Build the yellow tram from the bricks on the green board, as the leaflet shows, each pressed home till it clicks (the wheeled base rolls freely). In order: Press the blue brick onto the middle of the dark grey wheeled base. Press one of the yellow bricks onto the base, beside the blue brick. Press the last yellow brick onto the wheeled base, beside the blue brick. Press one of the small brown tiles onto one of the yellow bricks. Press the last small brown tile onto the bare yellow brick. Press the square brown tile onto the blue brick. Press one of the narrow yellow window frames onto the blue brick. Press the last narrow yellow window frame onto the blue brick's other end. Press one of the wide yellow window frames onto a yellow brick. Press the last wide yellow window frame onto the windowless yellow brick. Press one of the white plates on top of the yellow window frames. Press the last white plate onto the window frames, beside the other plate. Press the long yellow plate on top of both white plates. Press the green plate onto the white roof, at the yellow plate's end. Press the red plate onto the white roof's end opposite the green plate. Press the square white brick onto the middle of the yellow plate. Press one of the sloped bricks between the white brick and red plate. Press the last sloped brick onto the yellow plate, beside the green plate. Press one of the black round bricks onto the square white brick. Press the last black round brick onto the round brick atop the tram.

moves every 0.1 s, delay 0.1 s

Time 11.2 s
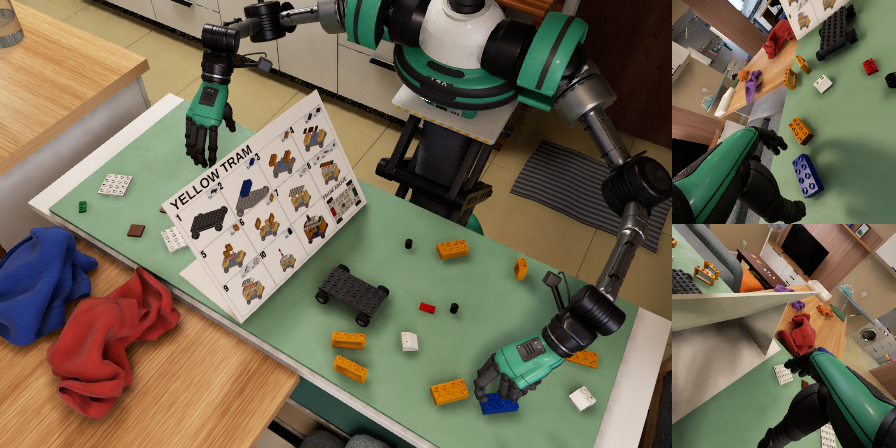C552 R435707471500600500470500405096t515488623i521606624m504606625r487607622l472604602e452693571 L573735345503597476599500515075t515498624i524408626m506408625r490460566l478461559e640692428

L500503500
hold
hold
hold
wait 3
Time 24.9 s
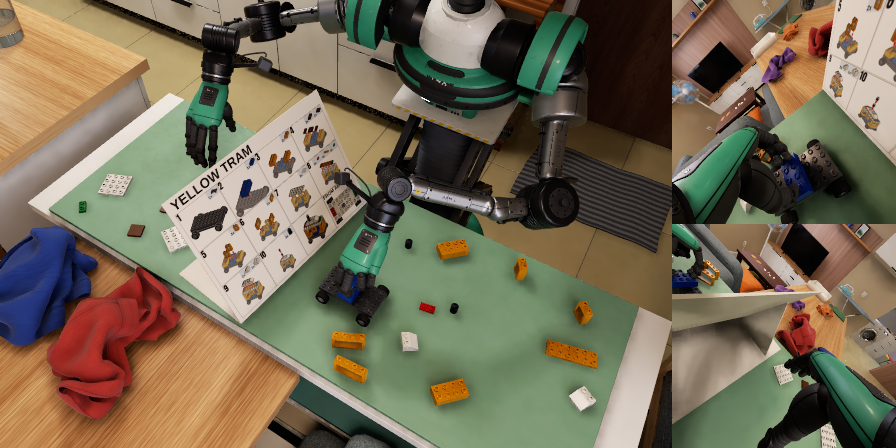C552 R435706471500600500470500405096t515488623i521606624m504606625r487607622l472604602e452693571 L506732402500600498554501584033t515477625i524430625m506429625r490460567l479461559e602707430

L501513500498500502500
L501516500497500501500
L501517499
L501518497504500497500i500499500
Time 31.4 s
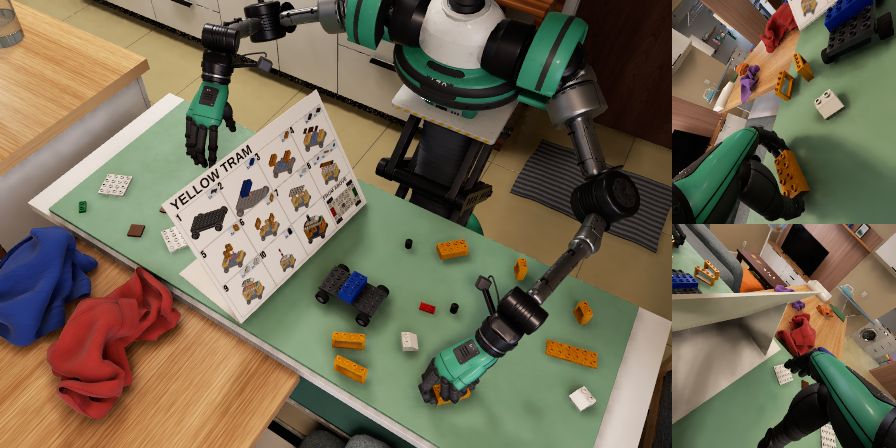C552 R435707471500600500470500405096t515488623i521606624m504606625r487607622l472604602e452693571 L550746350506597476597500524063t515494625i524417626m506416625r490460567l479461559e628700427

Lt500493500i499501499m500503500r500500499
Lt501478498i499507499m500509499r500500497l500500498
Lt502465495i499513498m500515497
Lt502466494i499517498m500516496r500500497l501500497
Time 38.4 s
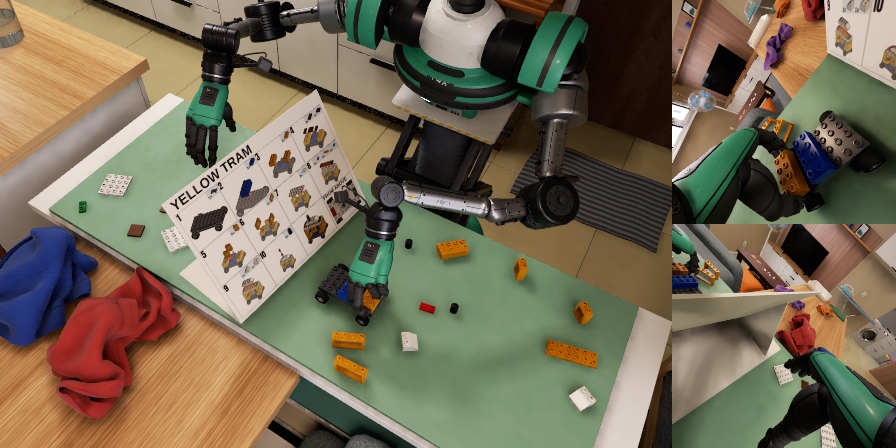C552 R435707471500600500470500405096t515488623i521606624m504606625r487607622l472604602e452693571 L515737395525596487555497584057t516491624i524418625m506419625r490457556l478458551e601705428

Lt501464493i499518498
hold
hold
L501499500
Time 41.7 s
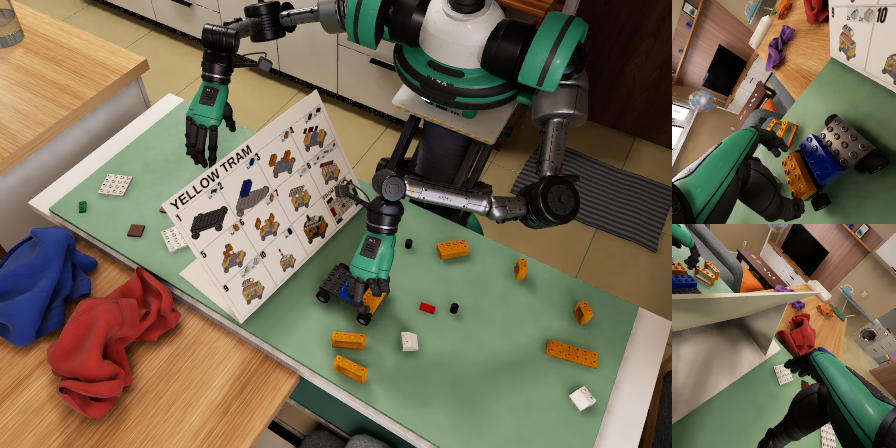C552 R435707471500600500470500405096t515488623i521606624m504606625r487607622l472604602e452693571 L516732396525596487555497584067t515494624i524412626m506413625r490460563l479461557e601703428

L501496500502499505500t500488500i500511500m500512500
L501499500503499505500t500488500i500513500m500512500l500500501
L501499500503499505500t500490500i500511500m500507500
L502500500503499506500t500497500i500505500m500505500
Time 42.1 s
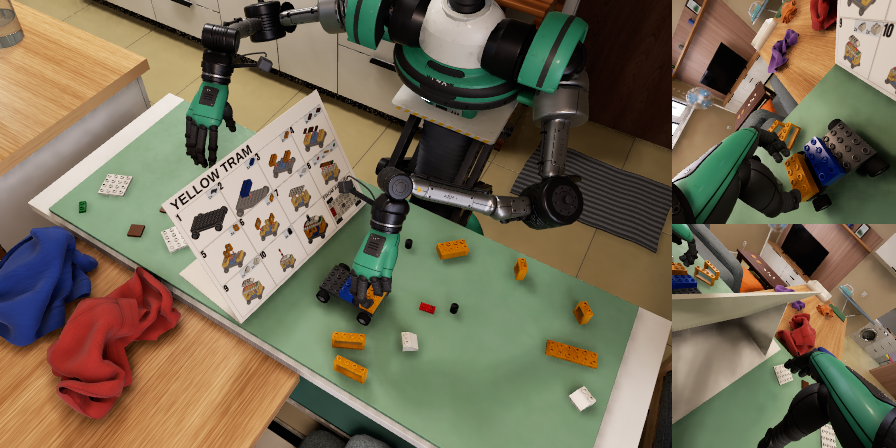C552 R435707471500600500470500405096t515488623i521606624m504606625r487607622l472604602e452693571 L516731396518598491553498585040t515481624i524426625m506426625r490460566l479461559e603704428

L502500501503499506500t500498500i500503500m500503500
L501499501503499505500t500501500i499500500m500501500
L501500500503499505500t500491498i499505499m500504499r500500499l500500499
L501500500503499505500t500498500i500501500m500501500r500500501l501500500
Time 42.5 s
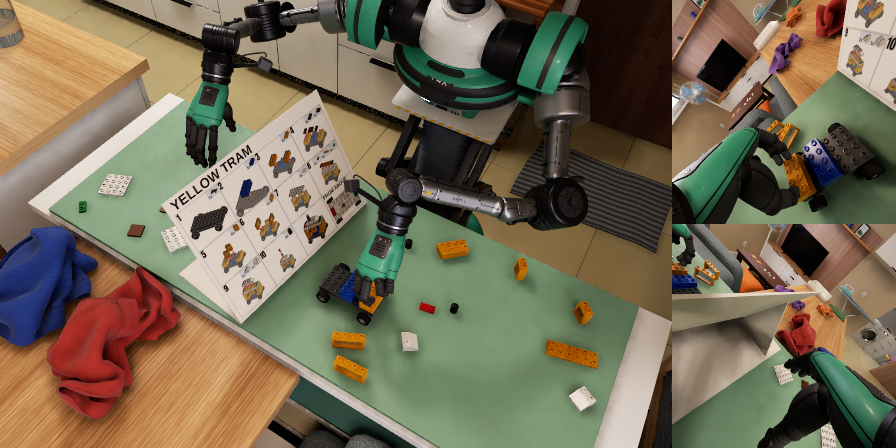C552 R435707471500600500470500405096t515488623i521606624m504606625r487607622l472604602e452693571 L516731396510599496552499585035t515479624i523429625m506429625r490460566l479461559e606706428

L501499500503499506500t500493499i500503500m500503499r500499500
L501500501503499506500t500502501i501498501m500499501r500500501l500500501
L502500500503499505500
L501502500
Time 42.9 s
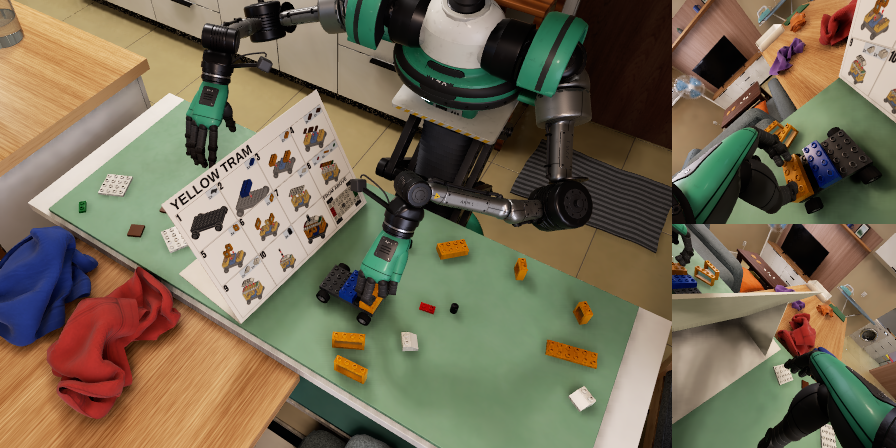C552 R435707471500600500470500405096t515488623i521606624m504606625r487607622l472604602e452693571 L516731396501600500551499586031t515476624i524430626m506430625r490460566l479461560e609708429

L500504500
L500506501499500501500
L500506501
L501507500499500501500
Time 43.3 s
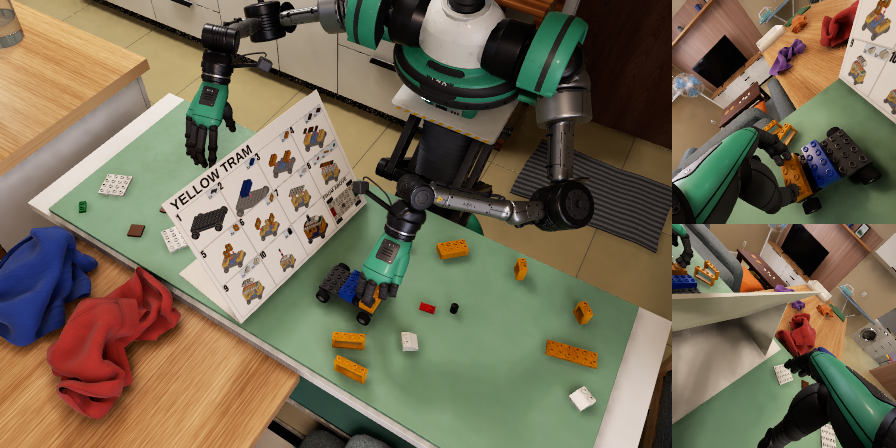C552 R435707471500600500470500405096t515488623i521606624m504606625r487607622l472604602e452693571 L516732396500600500551501586033t515477625i524429626m506430625r490460566l478461560e610709430

L501510500499500501500
L501512501499500500500i499500500m500499500
L501515500499500499500
L502517500500500499500e505502501
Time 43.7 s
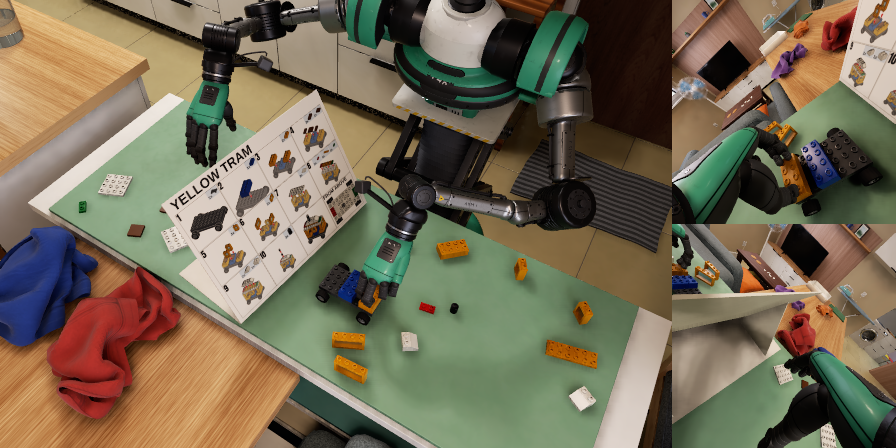C552 R435706472500600500470500405096t515488623i521606624m504606625r487607622l472604602e452693571 L516733396498600496551504586033t514478624i524429625m506430624r490460566l478461560e611710430

L502518500500499500500t501499500m500499501
L502521500500499500500
L501523499501500498500
L501523498505500495500t502499500m500499501
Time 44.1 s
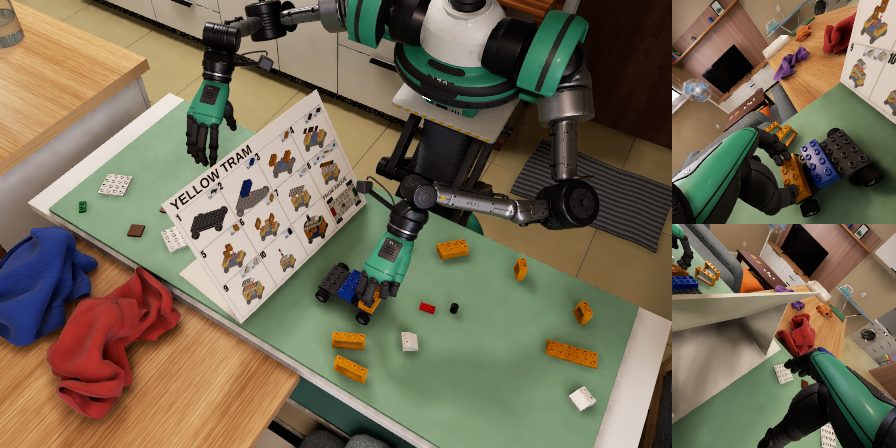C552 R435706472500600500470500405096t515488623i521606624m504606625r487607622l472604602e452693571 L516734397495600494551507586033t514478624i523429625m506430625r490460566l478461560e613710430

L500523497509500493500t501496500i500502500m500500501l500500499
L501524498509500493500t502490499i500504500m500503500r500500497l501500498
L503523499t502483496i500506499m500504499l501500497
L504519501503499496500r500500497
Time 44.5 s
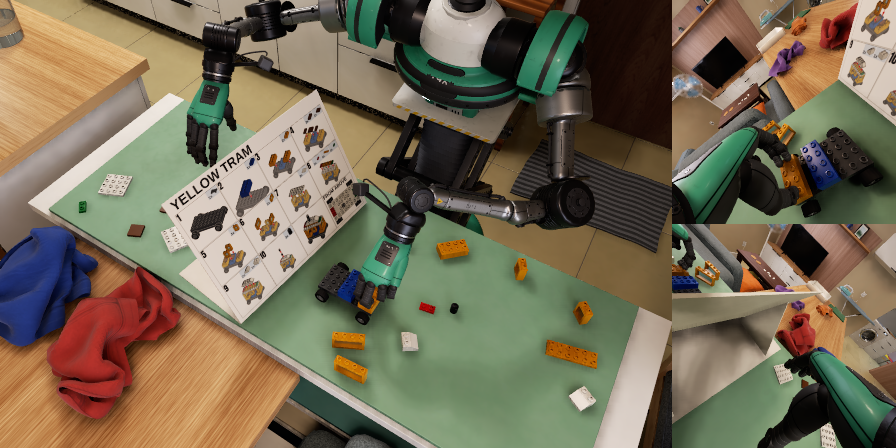C552 R435706472500600500470500405096t515488623i521606624m504606625r487607622l472604602e452693571 L515734396499600500551500586033t514480625i523431624m506432624r490460564l479461558e610709430

L503514501501499498500t502486497i500504500m500501500r500500497l501500497
L503509501500500498500t501489498i499504501m500499501r500500497
L502505500499500498500t501492499i499503501m500498501r500500497l500500498
L501504500t501494499i499503500m500497501r500500497l500500498
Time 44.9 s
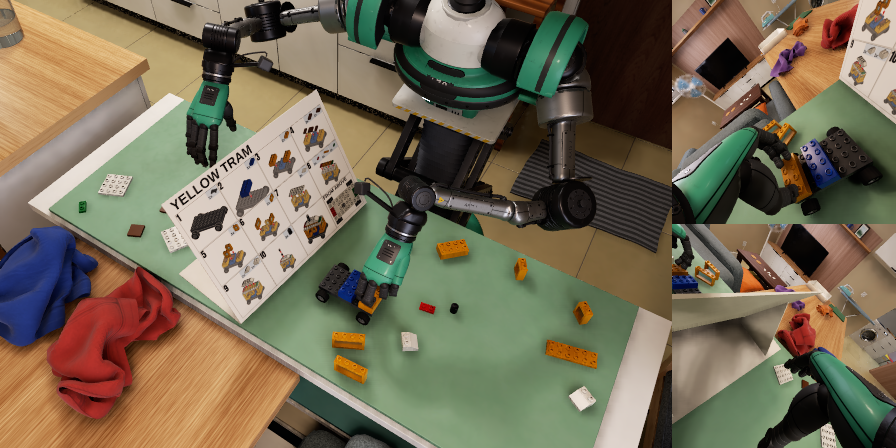C552 R435707471500600500470500405096t515488623i521606624m504606625r487607622l472604602e452693571 L516733396498600498551503586031t514477624i524429625m506433624r491460561l479461555e611709430

Lt501496500i500502500r500499498l500499498
L501505500501500499500t501497500i500501500m500497501l500499499
Lt501498499r499498501l500499501
Lt501499499r499499502l500500502
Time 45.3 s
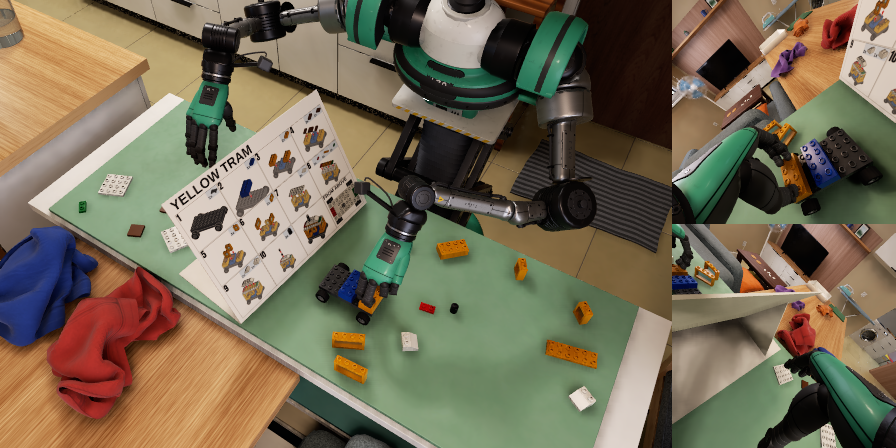C552 R435706471500600500470500405096t515488623i521606624m504606625r487607622l472604602e452693571 L516733397498600498551503586032t514477624i524430625m506430625r490459559l479460554e612709430

Lr500500503l500501502
Lt501499500m500498500l500501502
L501504500t501497500m500499500r500500502
L501501500t501498500r500500502l501500502
L501497500t501500500i500499500m500499500l500500502
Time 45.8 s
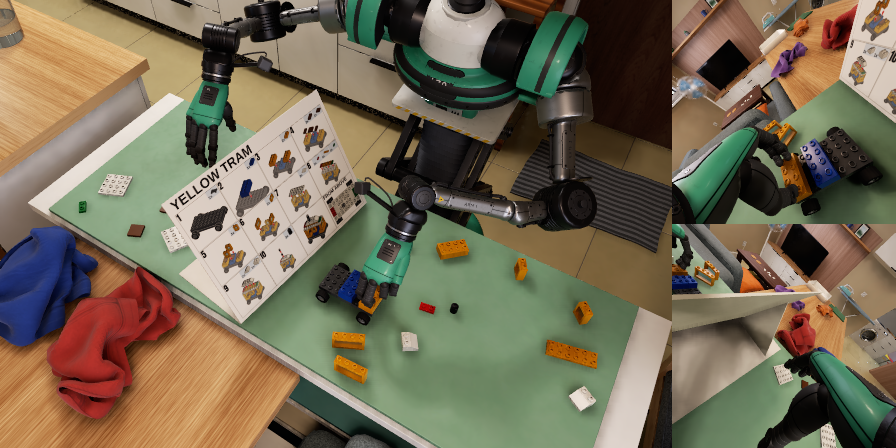C552 R435706471500600500470500405096t515488623i521606624m504606625r487607622l472604602e452693571 L516733397498600498551503586033t514477624i524430625m506430625r490459562l478460556e612709430

L500493500t501501500i500498500m500498500r500500502l500501502
L500489501r500500502l500500502
L502483502500501500500
L504476503500502500500t500504500i500497500m500497500
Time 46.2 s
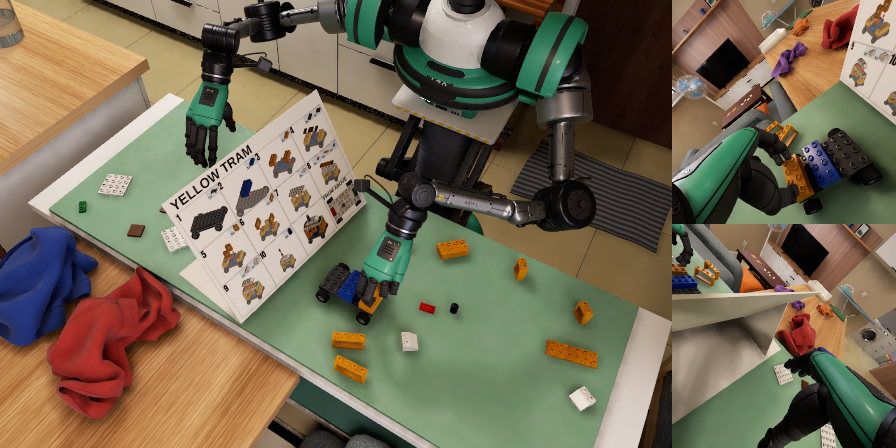C552 R435707471500600500470500405096t515488623i521606624m504606625r487607622l472604602e452693571 L516730397499600498551502586035t515478624i524428625m506428625r490459565l478461559e611708429

L509467506500505500500t500509500i500492500m500491500r500500501
L514459510501508499500t500514500i500487500m500486500e508484491
L518453513501509499500t500517500i500483500m500483500
L519451514500510500500i500488500
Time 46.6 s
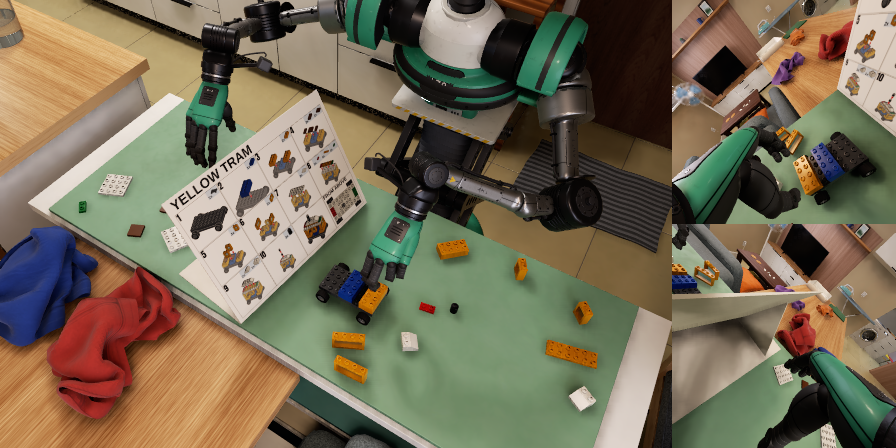C552 R435707471500600500470500405096t515488623i521606624m504606625r487607622l472604602e452693571 L521715400499600499558502581056t515488624i524418625m506417625r490459566l479461559e614702426

L520451515500510500500
L520450515501510499500
L520450515501510499500e504477492
L520451515500511499500e511468490
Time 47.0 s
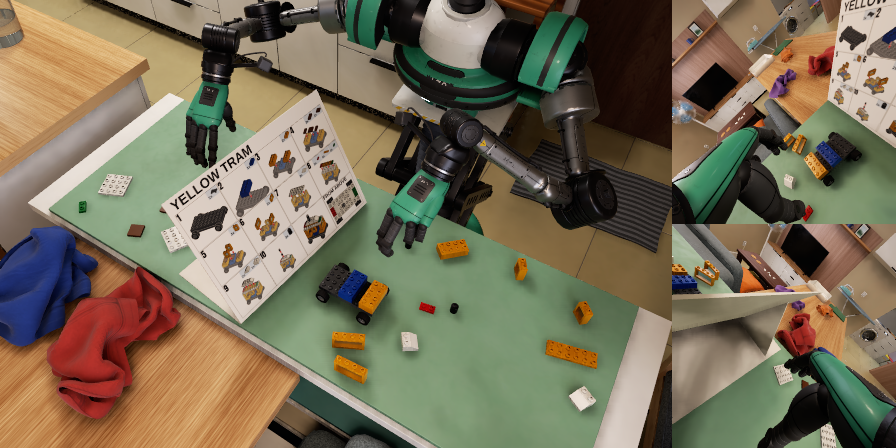C552 R435707471500600500470500405096t515488623i521606624m504606625r487607622l472604602e452693571 L529693406499600499570501572075t515498624i524409625m506408625r490459566l479461559e616694423

L523453517500511500500e521461491
L527462519501510500500e528463495
L529490521501509500500e536484503
L528521521501510499500e542507511
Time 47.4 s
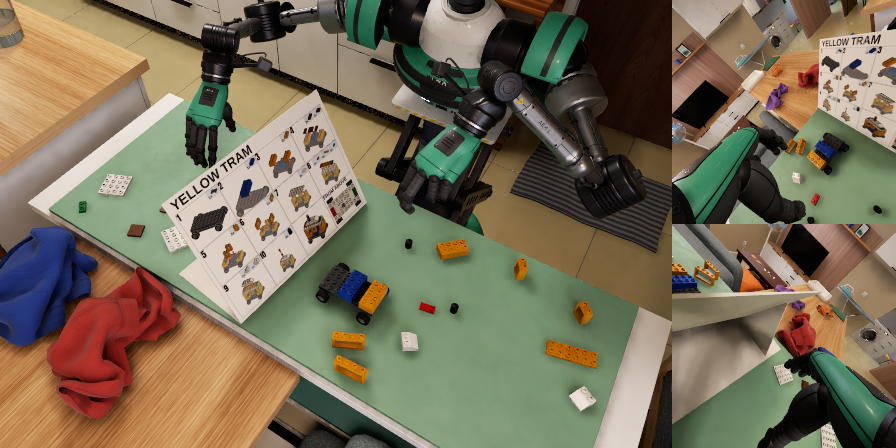C552 R435707471500600500470500405096t515488623i521606624m504606625r487607622l472604602e452693571 L539676414499600499580502560075t515498624i524409625m506408625r490459566l479461559e628681421

L525541518501510499500
L520548515501510499500
L518551514501510499500e544516525
L518551513501510500500e545508529
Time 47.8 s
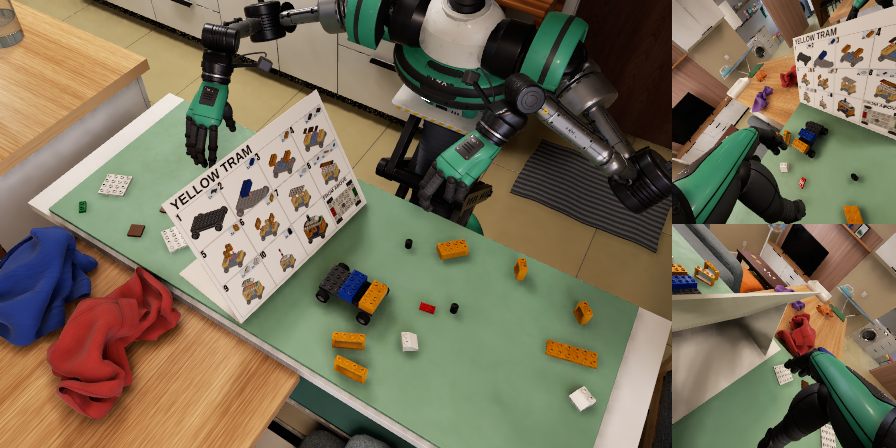C552 R435707471500600500470500405096t515488623i521606624m504606625r487607622l472604602e452693571 L549693421500600499588501548075t515498624i524408625m506408625r490459566l479461559e647688430

L518550513501510500500e545495530
L518550513500510500500e543482530
L517550513500510500500e535471526
L516550513500510499500
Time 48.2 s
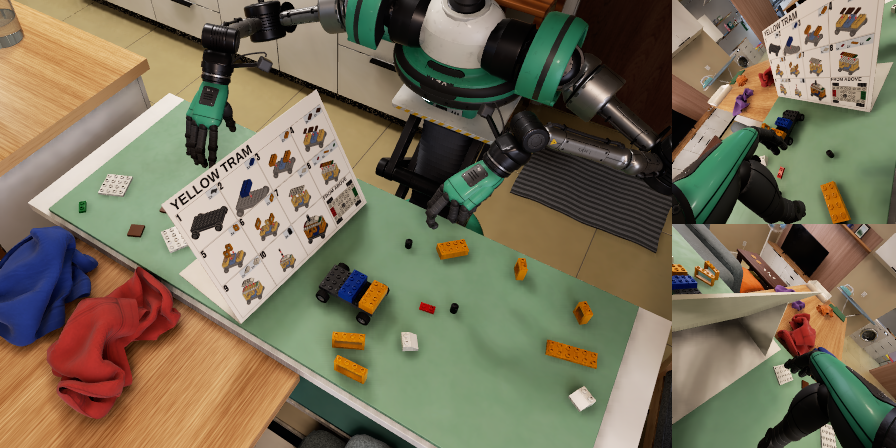C552 R435706471500600500470500405096t515488623i521606624m504606625r487607622l472604602e452693571 L557715427500600500594500534075t515498624i524408625m506408625r490459566l479461559e665682442

L514547510501509500500
L511541508501507500500
L507531505500505500500
L503521502
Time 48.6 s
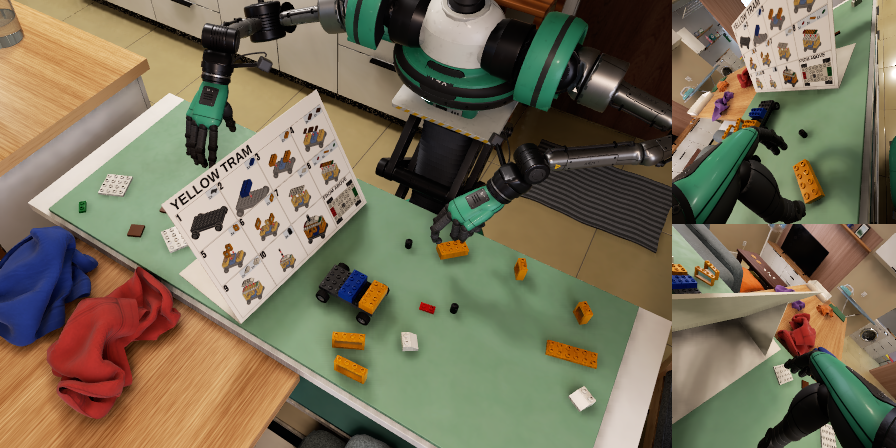C552 R435707471500600500470500405096t515488623i521606624m504606625r487607622l472604602e452693571 L563734431500600501597500522075t515498624i524408625m506408625r490459566l479461559e670675446

L501511500
hold
hold
hold
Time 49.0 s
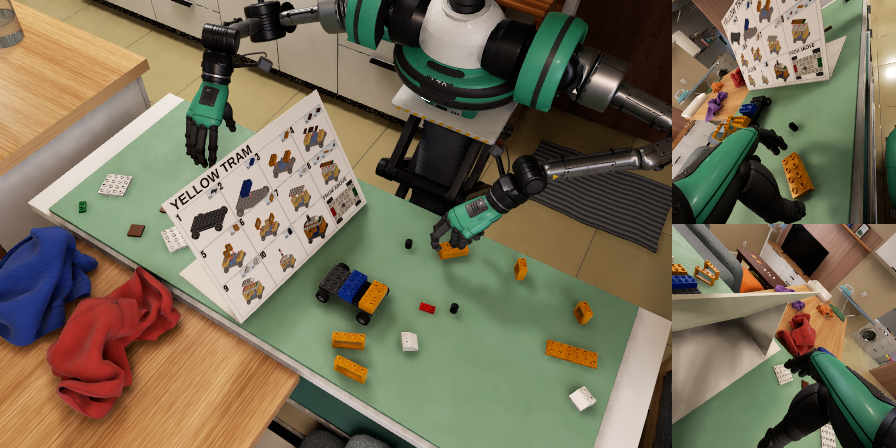C552 R435707471500600500470500405096t515488623i521606624m504606625r487607622l472604602e452693571 L564739432500600500598500521075t515498624i524408625m506408625r490459566l479461559e670675447

hold
L498503500
L496508500500501500500
L497512500
L499512500
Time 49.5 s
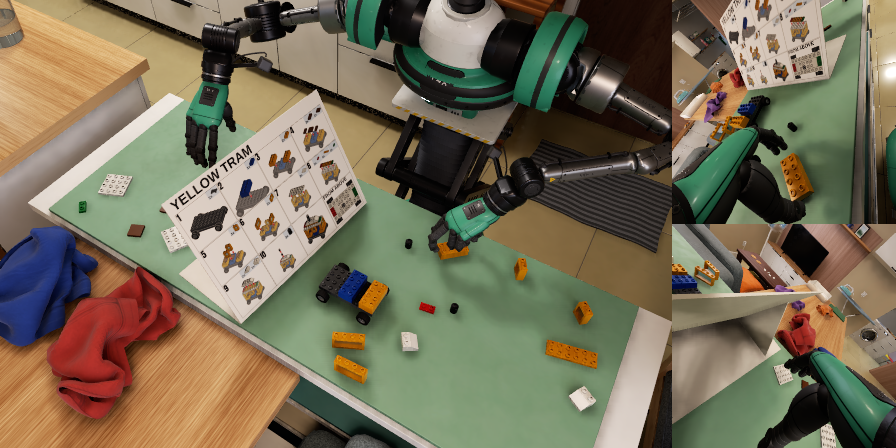C552 R435707471500600500470500405096t515488623i521606624m504606625r487607622l472604602e452693571 L562742432500600500598500520075t515498624i524408625m506408625r490459566l479461559e669679446

L500511500
L501508500
L500504500
hold
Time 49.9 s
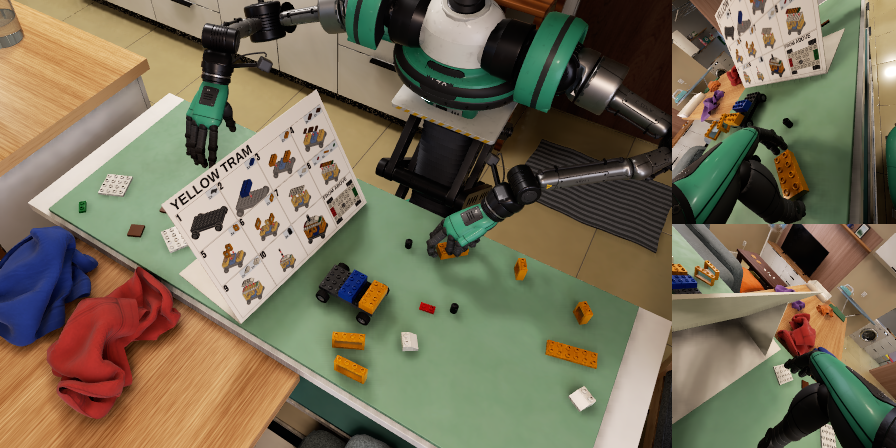C552 R435707471500600500470500405096t515488623i521606624m504606625r487607622l472604602e452693571 L562745432500600500598500520075t515498624i524408625m506408625r490459566l479461559e669681446

hold
Lt500495500i500503500m500503500
Lt500493500i500505500m500505500
L500500500t500493500i500505500m500505500
Lt500494500i500505500m500505500
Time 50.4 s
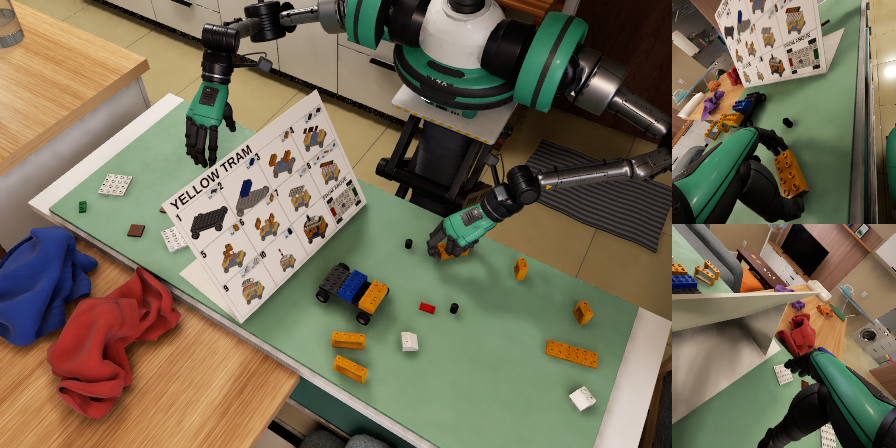C552 R435707471500600500470500405096t515488623i521606624m504606625r487607622l472604602e452693571 L562745431500600500598500520065t515492624i524413625m506412625r490459566l479461559e669681446

Lt500495500i500505500m500505500
Lt500499500i500505500m500505500
Lt500494500i500503500m500502500
Lt501480498i499508500m500507499r500500498l500500498
Lt502466494i499514499m500513498r500500497
Lt503464492i499517498m500516497l501500497
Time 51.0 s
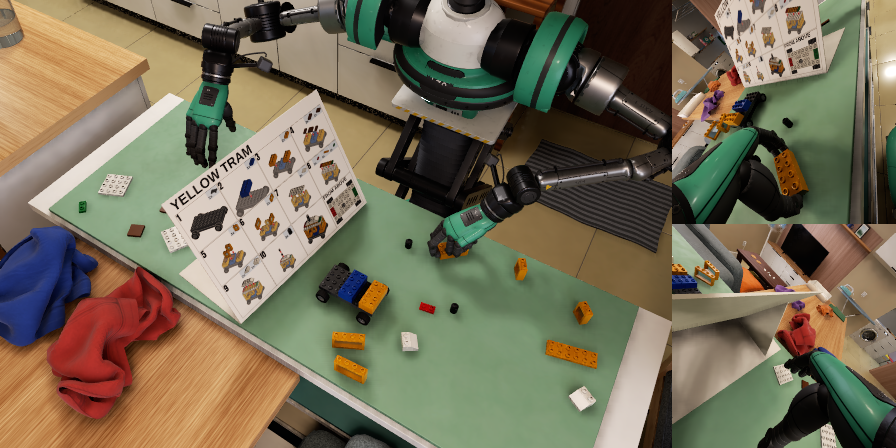C552 R435707471500600500470500405096t515488623i521606624m504606625r487607622l472604602e452693571 L562745431500600500598500520058t515489624i524415625m506415625r490459564l478460558e669681446

Lt503464492i499519498m500518497r500500497
Lm499518496r500500497l501499498
Ll500500498
Lr500500497l500500498
hold
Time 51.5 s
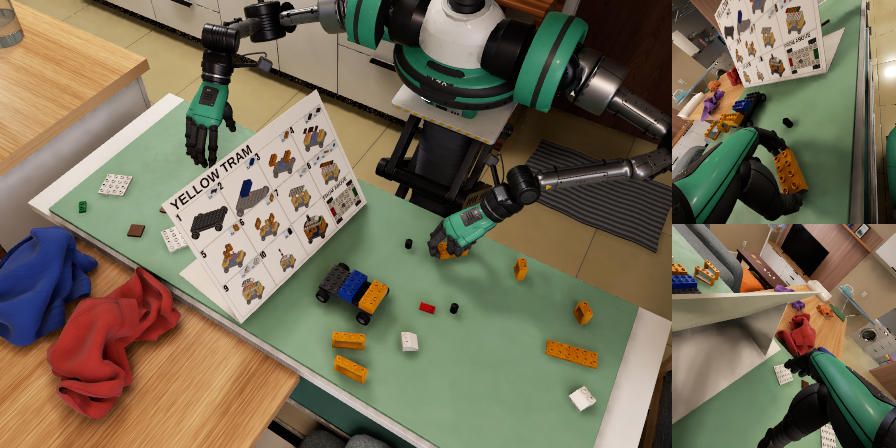C552 R435707471500600500470500405096t515488623i521606624m504606625r487607622l472604602e452693571 L562745431500600500598500520058t515488624i524416625m506416625r491460560l479460554e668681446

L501498500m500518496r500500497l500499498
L501496500
L500493500
L500490500r499499498l500499498
L500489500
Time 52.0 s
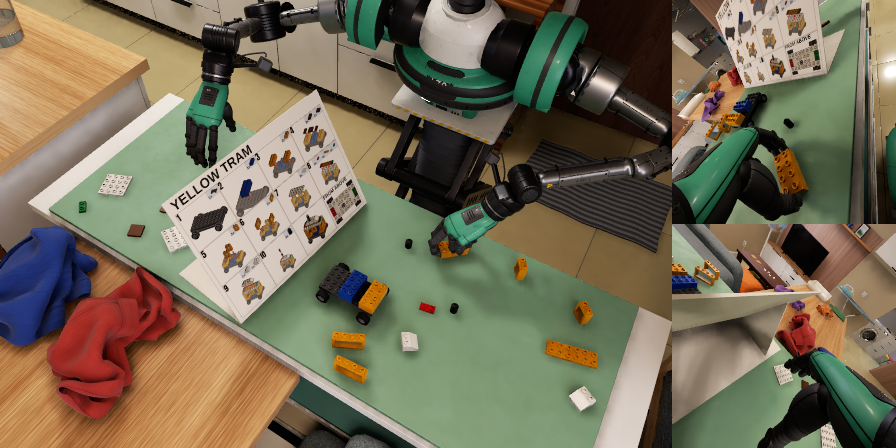C552 R435707471500600500470500405096t515488623i521606624m504606625r487607622l472604602e452693571 L562743431500600500598500520058t515488624i524416625m507416625r491460558l479459553e669680446

L500490500
L500494501r500498499
hold
hold
